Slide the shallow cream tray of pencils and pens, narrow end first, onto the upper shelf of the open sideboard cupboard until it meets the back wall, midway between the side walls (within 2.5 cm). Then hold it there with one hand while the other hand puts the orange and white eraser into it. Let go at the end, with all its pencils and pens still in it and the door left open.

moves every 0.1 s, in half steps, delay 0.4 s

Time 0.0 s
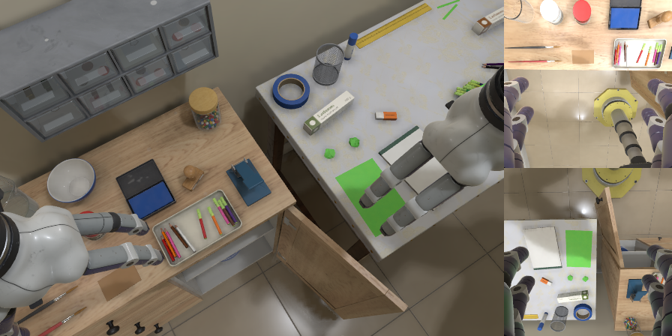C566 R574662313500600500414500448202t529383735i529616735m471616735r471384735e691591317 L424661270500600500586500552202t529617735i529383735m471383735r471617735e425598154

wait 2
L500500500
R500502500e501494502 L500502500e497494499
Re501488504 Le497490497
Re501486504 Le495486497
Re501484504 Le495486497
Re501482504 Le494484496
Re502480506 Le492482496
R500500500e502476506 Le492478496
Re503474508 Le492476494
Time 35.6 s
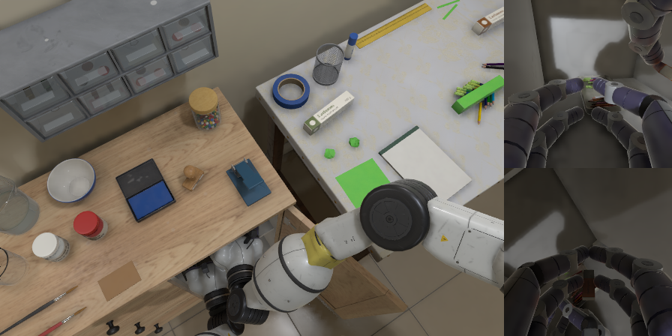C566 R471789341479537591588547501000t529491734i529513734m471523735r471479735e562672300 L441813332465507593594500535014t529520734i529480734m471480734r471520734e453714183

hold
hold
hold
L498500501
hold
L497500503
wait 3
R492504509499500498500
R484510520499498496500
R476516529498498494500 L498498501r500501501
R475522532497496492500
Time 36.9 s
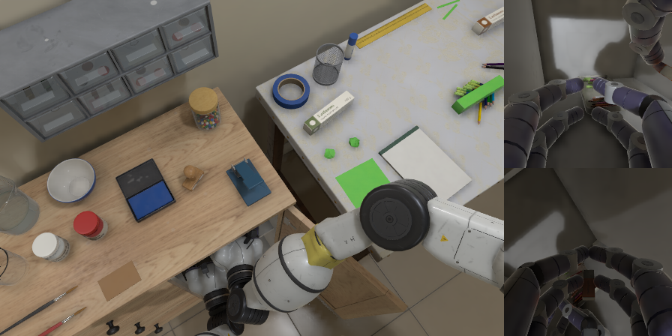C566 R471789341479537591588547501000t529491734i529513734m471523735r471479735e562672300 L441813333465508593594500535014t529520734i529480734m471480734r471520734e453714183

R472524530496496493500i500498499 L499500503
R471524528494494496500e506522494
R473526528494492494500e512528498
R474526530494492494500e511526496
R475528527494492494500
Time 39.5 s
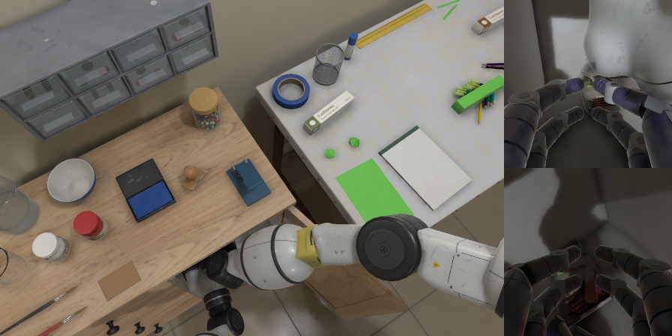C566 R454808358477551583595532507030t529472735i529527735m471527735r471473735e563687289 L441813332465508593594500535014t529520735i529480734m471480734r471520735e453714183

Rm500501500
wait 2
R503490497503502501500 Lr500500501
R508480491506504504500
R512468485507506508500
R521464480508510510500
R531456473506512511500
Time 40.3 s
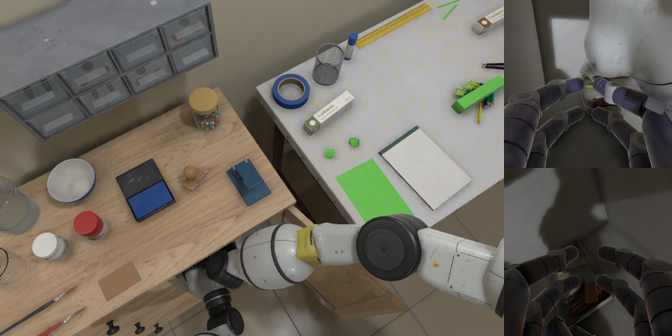C566 R455807358477550583594532507032t529471734i529529735m471528735r471472735e563687289 L441813333465507593594500535014t529520735i529480734m471480734r471520734e453714183

R542452463502516514500
R553454451499518515500 Lr500501501
R559460436499518515500 L500500500
R558464426500516513500 L508498491
R557468416503514509500 L516498480498498501500
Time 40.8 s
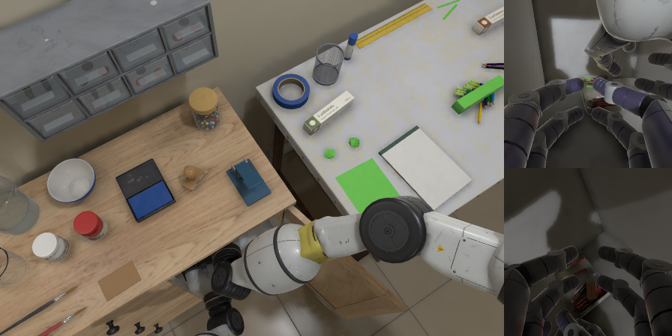C566 R461796351478544587591542501032t529471734i529529735m471529735r471472735e564679299 L441813332465507593594500535014t529520735i529480734m471480734r471519734e453714183

R553468411506510506500e491496492 L528496463497498499500
R550472408509506503500e486500482 L536492450r500499499
R548470408509502501500 L544490437497500499500
R545464407508498497500 L551488426497500499500
R542456410504494494500 L555486417497502499500e459494452
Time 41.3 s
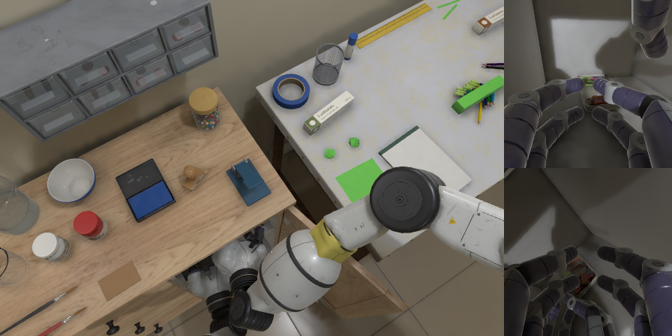C566 R477785330480543588584554493032t529471734i529529735m471529735r471472735e567672307 L445813328464509593593500536014t529520735i529480734m471480734r471520735e450714179

R539448413503490491500 L557486410497504499500e461494452
R537436420500486487500e484450508 L556484408500506500500e464494449
R535426427495484485500e470412506 L554486408500506500500
R530414437492484484500e473398509 L547488413499504498500
R523406448494486483500e485408513 L541488421499504498500
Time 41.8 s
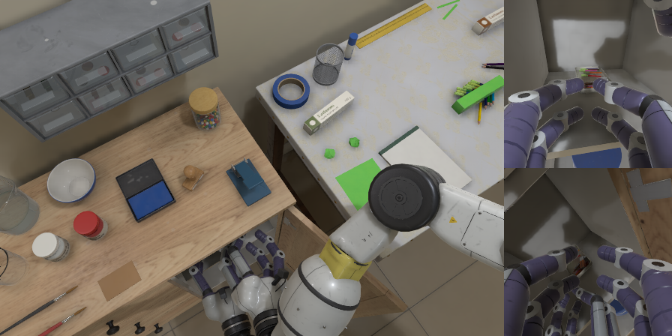C566 R489774305473541587585553501032t529471734i529529735m471529735r471472735e565667308 L459809307464515592593500536014t529520735i529480734m471480734r471519734e437711166

R515408463494492487500e494420515 L532490432500506500500
R506412475495498491500e482406497 L525492443500506500500
R501424483498504494500e479420486 L517492461
R498434488499506498500e489446493 L513496470500502500500
R500456494e497476499 L508500485
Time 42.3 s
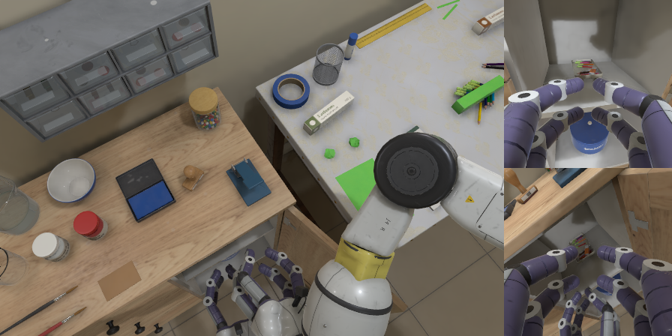C566 R496752289463550578589544514032t529471734i529529735m471529735r471472735e562642313 L471806285468519593595500532014t529520735i529480734m471480734r471519734e430710154

R497468499502506499500e497486499
R499484498e494494494
R498494501
hold
R500498500
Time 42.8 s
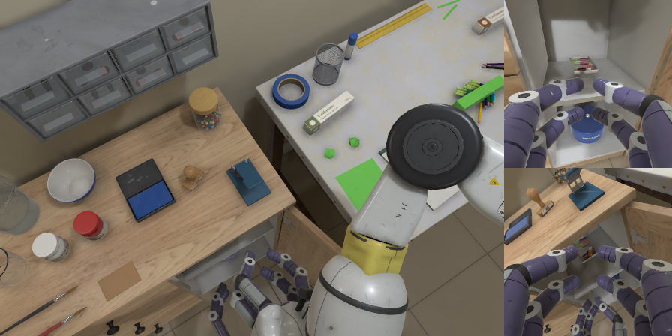C566 R496737286466552578590542511032t529471734i529529735m471529735r471472735e560629313 L474805278470520593595500531014t529520735i529480734m471480734r471519734e428709150

hold
hold
hold
hold
hold
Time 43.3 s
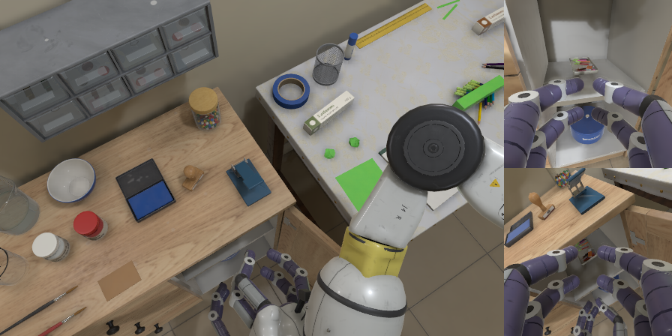C566 R496736286467552579590542511032t529471734i529529735m471529735r471472735e560628312 L474805278470519593595500531014t529520735i529480734m471480734r471519734e427710150

hold
hold
hold
hold
hold
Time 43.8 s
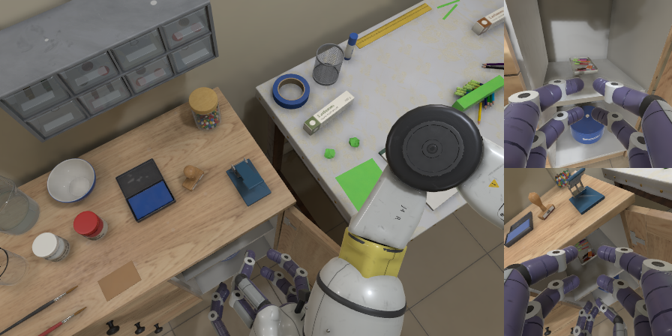C566 R496736286467551579590542511032t529471734i529529735m471529735r471472735e560628312 L474805278470519593595500531014t529520735i529480734m471480734r471519734e427710150

hold
hold
hold
hold
hold
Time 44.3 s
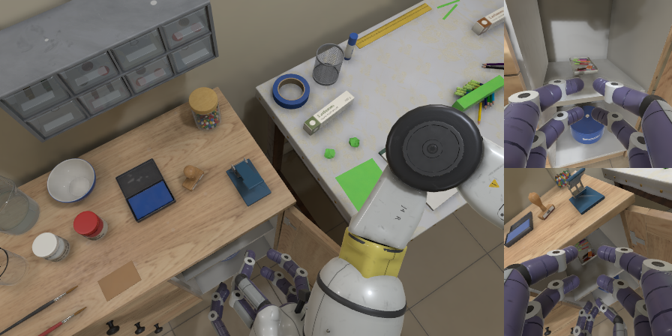C566 R496736286467552579590542511032t529471734i529529735m471529735r471472735e560628312 L474805278470519593595500531014t529520735i529480734m471480734r471519734e427710150

done
